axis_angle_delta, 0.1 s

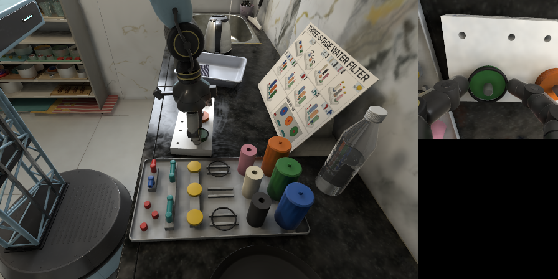R 650 -96 56, 11 1 -99, 15 99 2, 48, tips 0 -37 176, 30 122 159, 0 34 178, -30 122 159. Base. Camera 618 -618 516, 9 72 -69, 99 -10 3

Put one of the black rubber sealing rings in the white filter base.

position: 0.0 -0.1 -0.3; rotation: -0.10 -0.94 0.33 0.1; gripper: 3.4; thumb: 0.0 0.2 0.0; index: 0.0 0.0 0.0; middle: 0.0 -0.1 0.0; ring: 0.0 -0.1 0.0
base: 0.0 0.0 0.0
